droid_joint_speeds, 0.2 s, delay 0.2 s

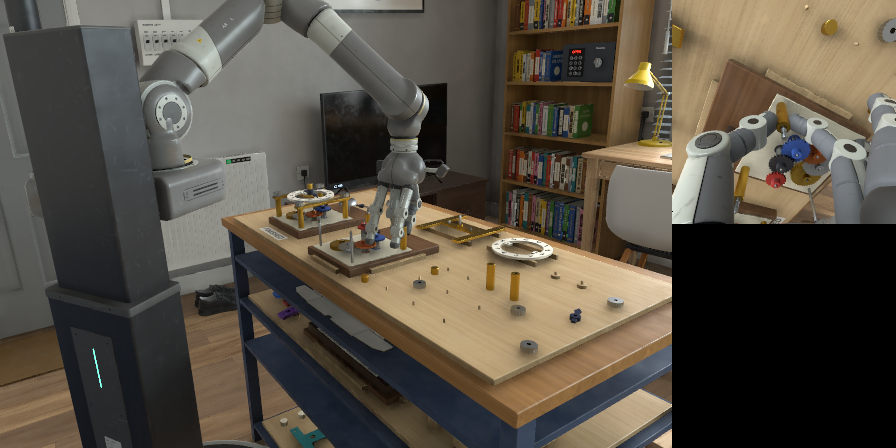R joints 10 50 -51 109 34 57 84, 386 -389 87, -5 1 -100, -99 9 5, 9, tips 0 -18 175, 30 99 175, 0 14 177, -30 99 175. Torso joints 835. Base. Camera -692 -810 461, 84 46 -30, 47 -88 -5

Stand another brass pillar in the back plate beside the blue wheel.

[0.01, 0.00, 0.00, -0.01, -0.01, 0.01, -0.01, 0.95, 0.000, -0.045, 0.015, 0.000, 0.000, 0.000, 0.000, 0.066, 0.025, 0.000, 0.000, 0.000, 0.000, 0.000, 0.000, 0.00]
